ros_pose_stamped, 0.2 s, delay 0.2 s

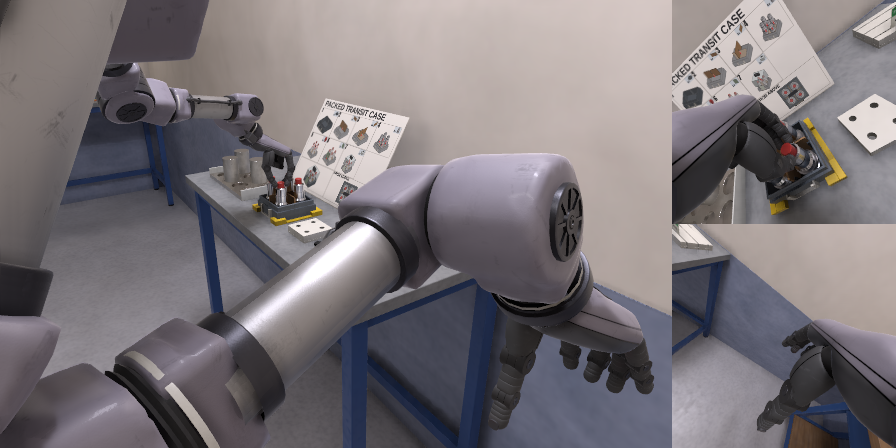R 284 -312 196, 0 0 -100, 100 0 0, 96, tips 15 -12 123, 26 105 124, 5 106 125, -16 106 122, -40 102 103. L 470 615 104, 3 -2 -100, -100 -1 -3, 16, tips 14 -31 123, 22 -63 126, 5 -61 125, -12 -43 56, -28 -40 51. Base. Camera -48 -494 501, 49 78 -40, 85 -53 -1
right_pose: {position: {x: 0.2836, y: -0.3118, z: 0.1960}, orientation: {x: -0.707, y: -0.707, z: 0.000, w: 0.000}}
right_gripper: {position: 0.0960}
right_thumb: {thumb_x: 0.0150, thumb_y: -0.0120, thumb_z: 0.1231}
right_index: {index_x: 0.0259, index_y: 0.1054, index_z: 0.1244}
right_middle: {middle_x: 0.0050, middle_y: 0.1063, middle_z: 0.1253}
right_ring: {ring_x: -0.0161, ring_y: 0.1062, ring_z: 0.1217}
right_little: {little_x: -0.0397, little_y: 0.1020, little_z: 0.1032}
left_pose: {position: {x: 0.4699, y: 0.6152, z: 0.1037}, orientation: {x: -0.710, y: 0.703, z: -0.018, w: 0.006}}
left_gripper: {position: 0.0161}
left_thumb: {thumb_x: 0.0141, thumb_y: -0.0310, thumb_z: 0.1232}
left_index: {index_x: 0.0218, index_y: -0.0628, index_z: 0.1262}
left_middle: {middle_x: 0.0050, middle_y: -0.0615, middle_z: 0.1253}
left_ring: {ring_x: -0.0118, ring_y: -0.0428, ring_z: 0.0559}
left_little: {little_x: -0.0277, little_y: -0.0401, little_z: 0.0507}
base: {forward: 0.0000, left: 0.0000, turn_left: 0.000}

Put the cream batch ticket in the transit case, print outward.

left_pose: {position: {x: 0.4702, y: 0.6142, z: 0.1106}, orientation: {x: -0.710, y: 0.703, z: -0.018, w: 0.006}}
left_gripper: {position: 0.0232}
left_thumb: {thumb_x: 0.0153, thumb_y: -0.0281, thumb_z: 0.1245}
left_index: {index_x: 0.0221, index_y: -0.0661, index_z: 0.1249}
left_middle: {middle_x: 0.0050, middle_y: -0.0662, middle_z: 0.1252}
left_ring: {ring_x: -0.0115, ring_y: -0.0403, ring_z: 0.0645}
left_little: {little_x: -0.0274, little_y: -0.0378, little_z: 0.0588}
base: {forward: 0.0000, left: 0.0001, turn_left: 0.000}
